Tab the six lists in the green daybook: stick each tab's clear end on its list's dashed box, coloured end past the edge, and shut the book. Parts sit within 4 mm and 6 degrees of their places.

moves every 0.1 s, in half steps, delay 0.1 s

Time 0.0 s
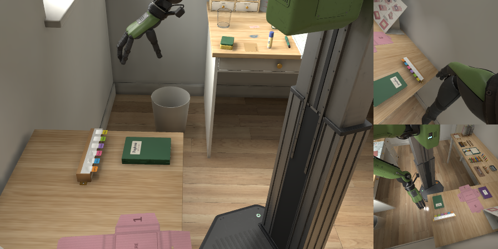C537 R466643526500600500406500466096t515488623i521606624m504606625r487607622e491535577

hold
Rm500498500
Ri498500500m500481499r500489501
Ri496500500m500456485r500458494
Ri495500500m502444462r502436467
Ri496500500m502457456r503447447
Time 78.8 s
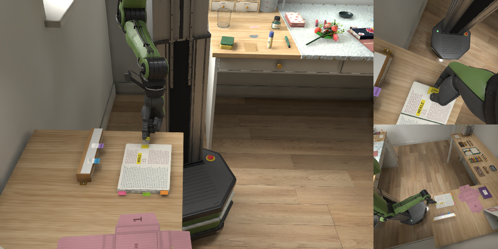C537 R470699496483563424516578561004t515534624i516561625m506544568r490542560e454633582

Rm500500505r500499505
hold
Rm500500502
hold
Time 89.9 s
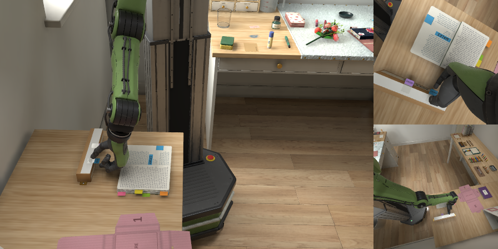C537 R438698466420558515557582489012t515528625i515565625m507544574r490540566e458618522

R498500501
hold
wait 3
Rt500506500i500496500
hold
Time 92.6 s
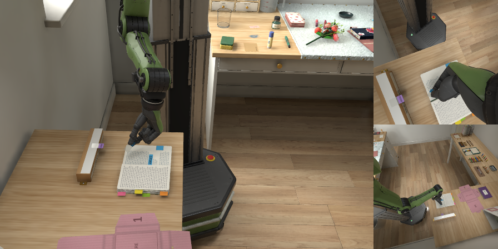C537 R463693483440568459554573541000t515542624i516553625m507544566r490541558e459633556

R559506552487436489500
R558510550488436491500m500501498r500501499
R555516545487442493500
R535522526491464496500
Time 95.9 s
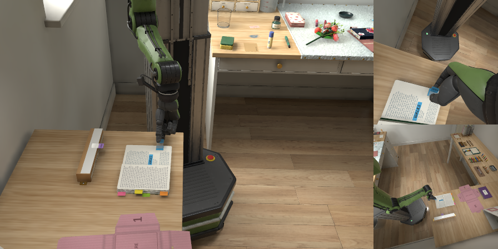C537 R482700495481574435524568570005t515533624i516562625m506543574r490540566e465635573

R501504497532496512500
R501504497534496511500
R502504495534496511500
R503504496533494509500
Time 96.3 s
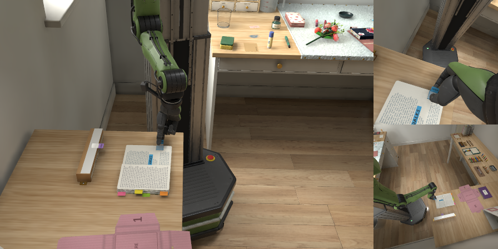C537 R482701495477585453517551584005t515533624i516562625m506543574r490540566e469634561

R503504496529494507500
R502502499519496505500
hold
hold
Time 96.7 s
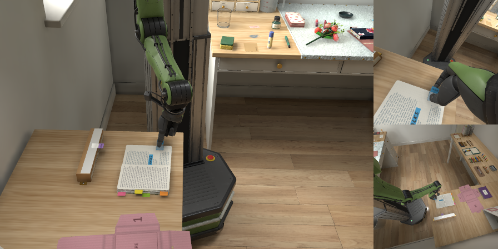C537 R482702495473591469511535593005t515533624i516562625m506543574r490540566e473632550

R500500500500500500500
hold
hold
hold
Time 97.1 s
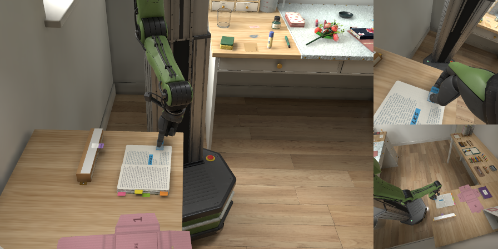C537 R482703495473592470511534594005t515533624i516562625m506543574r490540566e474632549

hold
hold
R500502500508496502500
R501506497517494502500
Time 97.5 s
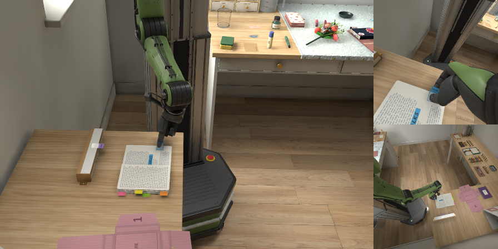C537 R482703495473592470511534594005t515533624i516562625m506543574r490540566e474632549

R503510496523494503500
R503512496522498506500
R500508500514500504500
hold
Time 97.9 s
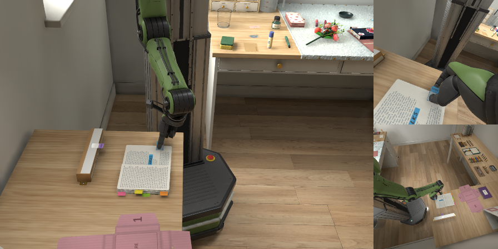C537 R482704494472594481507522597007t516531625i515563625m506543574r490540566e477629541

hold
Rt498504499
Rt498505499i500498500
R499508503504500500500t498501499i500503500
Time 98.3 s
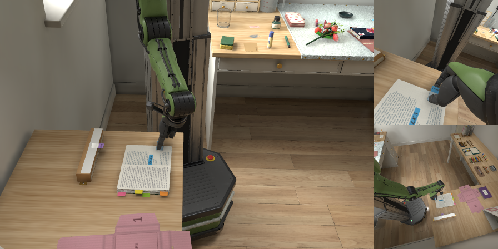C537 R482704494471594483507520598009t516529625i515563626m506543574r490540566e477628540

R500508504508498502500
R500508504513498502500i499504500
R501508506513498502500t497501499i499503500
Ri499501500
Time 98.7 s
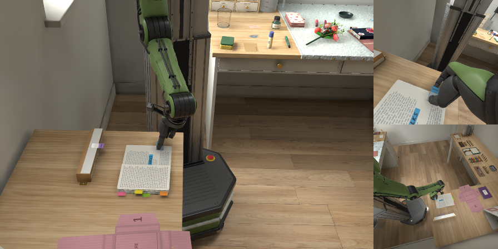C537 R482704495470595486506516598011t516528624i515565625m506543574r490540566e478627538

R500508509
hold
R501508506
Rt497505500
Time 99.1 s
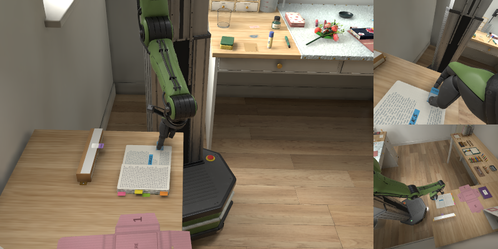C537 R482704495470595488506514599014t515526624i515566626m506543574r490540566e478627537

R501498506
R500486509
R493482508488508502500t498505499
R484482509470518503500t501500500
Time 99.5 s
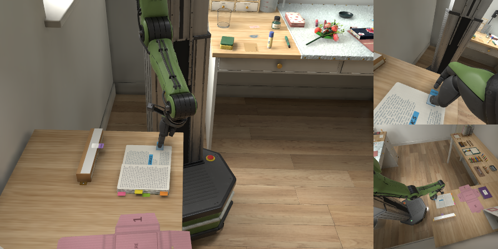C537 R482702496470595489506514599010t513530624i515566626m506543574r490540566e478627538

R475490512455524502500t502498500
R471496509447526500500
R470502508442526496500
R472502507442524491500t501499500
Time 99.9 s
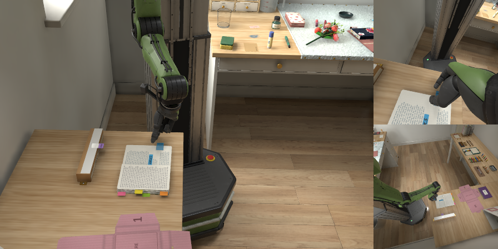C537 R477700497465587464522545587011t514528624i515566626m506543574r490540566e470633554

R473502506448520490500
R475502505455516489500
R483502503467510491500
R490502503480506493500
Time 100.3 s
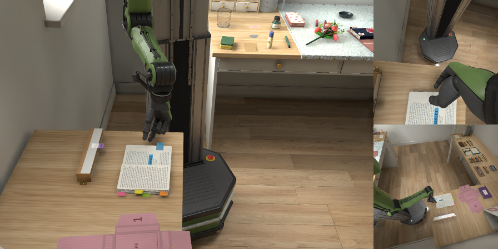C537 R471700497464572441536569562012t515528624i515566626m506543574r490540566e460634572

R496500500489502497500
R497500499
hold
R500502500500502500500
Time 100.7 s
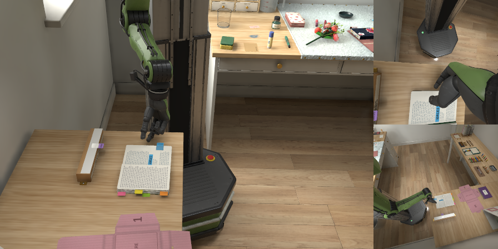C537 R471700497465569437539573557012t515528624i515566626m506543574r490540566e457634577

hold
R500500500500500500500
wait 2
R499508494
R499514487
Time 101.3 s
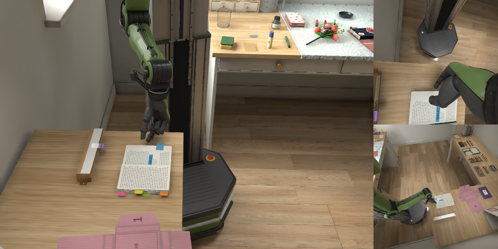C537 R471700497464569437539573557012t515528624i515566626m506543574r490540566e457634577

R499512482
R500504484
R501498490500500500500
R502496495
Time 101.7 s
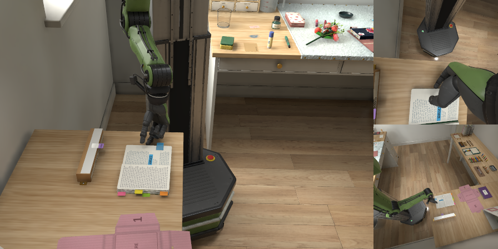C537 R470702494464568437539573557012t515528624i515566625m506543574r490540566e458634574

R501494497
R501490497
R500486500
R500480500498500501500i500499500
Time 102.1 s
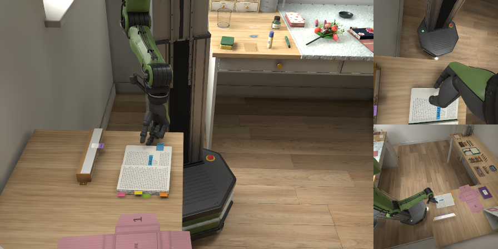C537 R471700493464568437539573557012t515528624i515566626m506543574r490540566e458634573

R499474498
R500468496
R500462491
R499458487499500503500
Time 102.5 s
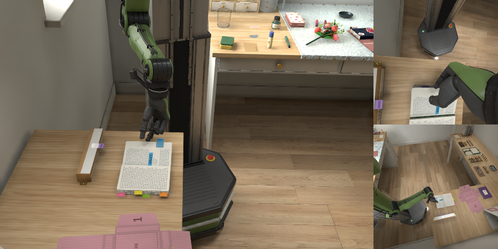C537 R471695493464568436538573556012t515528624i515566626m506543574r490540566e457634574

R500454479499498503500
R500452475497496504500
R499452466493490504500
R499454457491484505500
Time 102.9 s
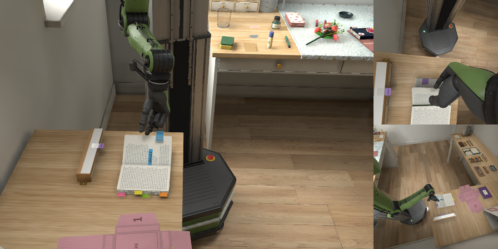C537 R471686489463567435536575556011t515528624i515565626m506543574r490540566e457634571

R498458444490480506500
R499464432490478506500i500501500
R499478425491476508500
R499490420491476509500
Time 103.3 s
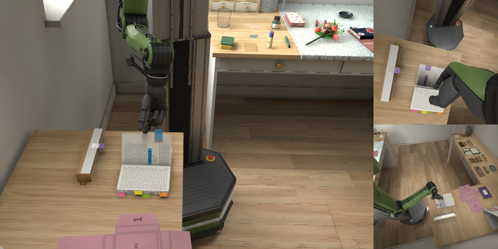C537 R471677478470561426526579555011t515528624i515565626m506543574r490540566e456634564

R498506423493478508500
R499514432495480507500
R500512459496488505500
R500504484
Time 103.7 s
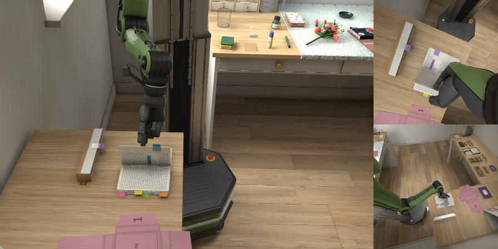C537 R471677462479555419513583554012t515528624i515566626m506543574r490540566e458632554

hold
hold
hold
hold
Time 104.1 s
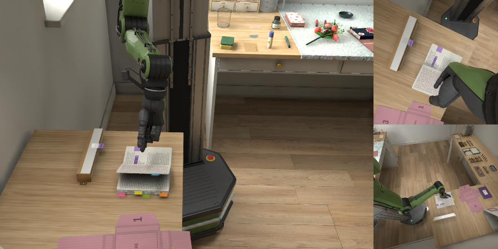C537 R471678460480554418511584553012t515528624i515566626m506543574r490540566e458632552

hold
R485510515504526495500
R472520527509552492500
R463526532511566491500
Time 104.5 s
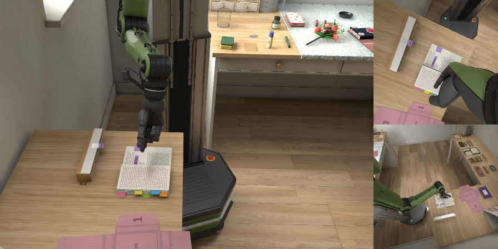C537 R470678461476555420515583553012t515528624i515566626m506543574r490540566e458632552

R464526529509566492500
R465528531509568495500
R465528531508568498500
R464526529504568500500
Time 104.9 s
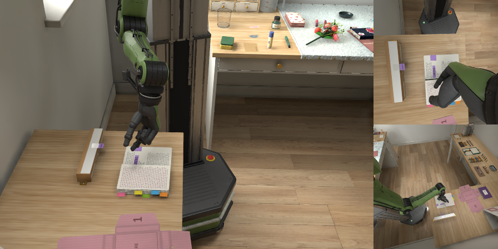C537 R461684469447562443543578545012t515528624i515566626m506543574r490540566e457631550

R462528530504568503500
R462528530502568503500
R461528529501568506500
R461528529498568508500
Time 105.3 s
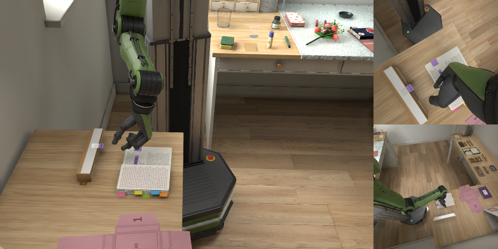C537 R452690476426563476559578522012t515528624i515566626m506543574r490540566e455630546

R461530529496566509500
R460528522496550509500
R462522514498532508500
R469516506498516505500
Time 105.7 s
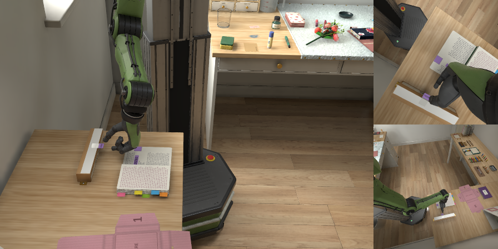C537 R444696483419557510557582495012t515528624i515566626m506543574r490540566e453628543

R476510502497506504500
R487506501
R492504502
hold
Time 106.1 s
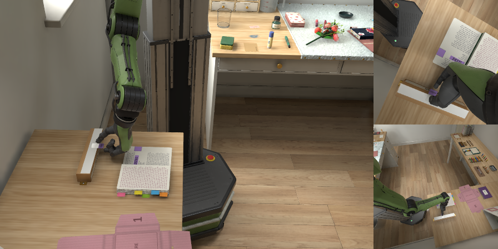C537 R438698484418555515554584489012t515528624i515566626m506543574r490540566e451628542

hold
R500500500
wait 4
Rt500505500i500494500
hold
R500500500i501494500
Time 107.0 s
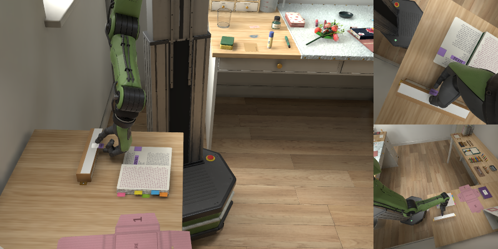C537 R438698484418555515554584489011t515528624i515565626m506543574r490540566e451628543

Rt500504500i501494500
Rt500504500i501494500
Rt500504500i501494500
Rt500504500i501494500
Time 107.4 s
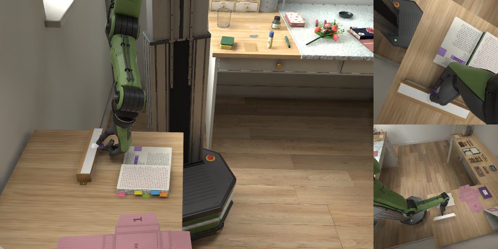C537 R438699484418555515554584489001t515534624i516557626m506543574r490540566e451628542

Rt500504500i501495499
Rt500504500i500499499
Rt500501500i500498500
Rt500505498i500494498m500500499r500500499
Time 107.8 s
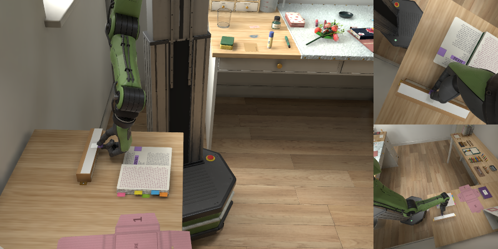C537 R438699484418555515554584489000t515538625i517552626m506543574r490540566e451628542

Rt500507497i501489496m500500497r500500497
R503492501
R509478500t501508497i502492497m500500497r500500497
R517468502502496499500t501509497i501494498m500500497r500500497
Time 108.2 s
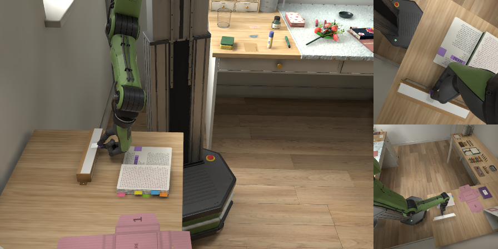C537 R438698484418555515554584489000t515538624i517550625m506543572r490540563e451628543

R524464505503488498500m500500497
R529470511504474495500t501508498m500500497r500500497
R532486516507454492500
R533498523509440491500i501493498m500500497r500501497
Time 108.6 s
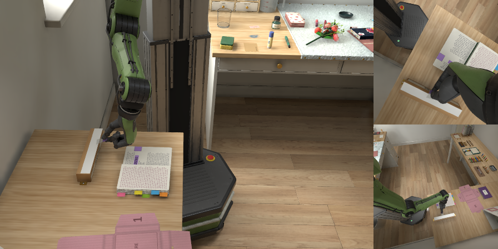C537 R443691485418556508556583496000t515539624i517550625m506543569r490540560e451629546

R533504525509434491500
R532506524506434490500m500500497r500501498
R532506524502432492500
R531506522502432495500t501508497m500501498r500501499
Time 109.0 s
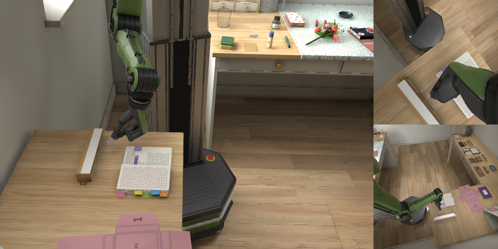C537 R450692488425562475557578526000t515539624i517550625m506543566r490541557e451632557

R530506525502432495500
R529506523501432497500
R529508523497434499500i501494498m500501499r500501499
R530510520496434500500
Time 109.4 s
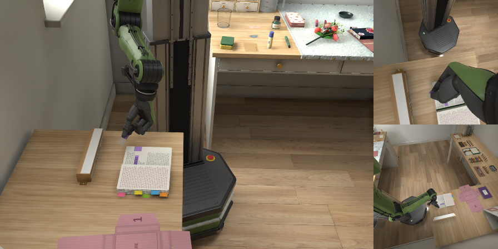C537 R457693492448565445541576550000t515539624i517549625m506544564r490542556e450633569

R530512520496432500500
R524518514497444502500
R513524507497470502500
R504526500498488501500
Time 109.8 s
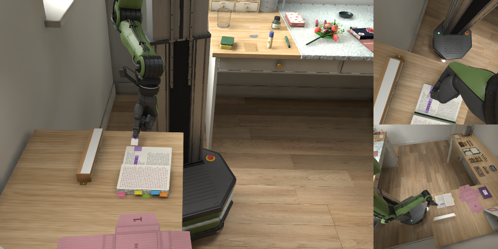C537 R464696495477563426515578561000t515539624i517549625m506545563r490543556e450632579

R503518496
R503510498500498500500
R502504499
hold
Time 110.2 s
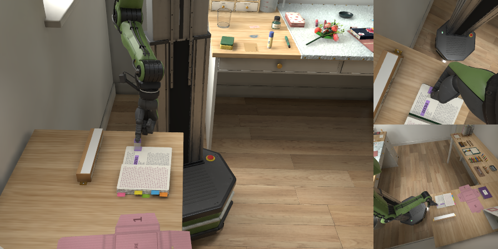C537 R465700494481562424512578561000t515539624i517549625m506545563r490543556e451632580

hold
hold
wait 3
Rt501505499i501497499
R501500497500498500500t501500500i500501500
